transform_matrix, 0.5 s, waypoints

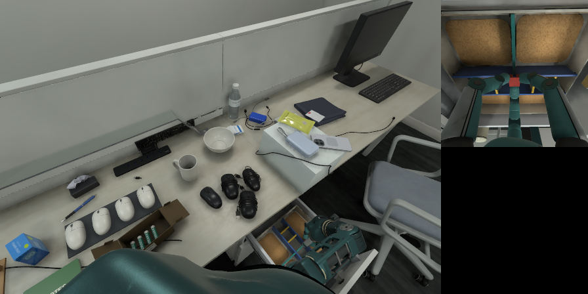R 492 -81 616, -15 3 -99, -69 -72 8, 17, tips 0 -19 153, 16 9 153, -12 7 152. Base. Head 41 49. Camera 88 51 1471, 49 43 -76, 66 -75 0
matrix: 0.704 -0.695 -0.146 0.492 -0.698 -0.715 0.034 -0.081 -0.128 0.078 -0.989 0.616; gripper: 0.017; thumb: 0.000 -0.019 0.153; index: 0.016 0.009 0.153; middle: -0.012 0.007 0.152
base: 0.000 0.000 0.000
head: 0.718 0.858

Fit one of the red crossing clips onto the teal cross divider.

matrix: 0.703 -0.685 -0.192 0.493 -0.691 -0.721 0.041 -0.080 -0.167 0.104 -0.980 0.609; gripper: 0.002; thumb: 0.001 -0.011 0.150; index: 0.008 0.000 0.148; middle: -0.008 0.005 0.150
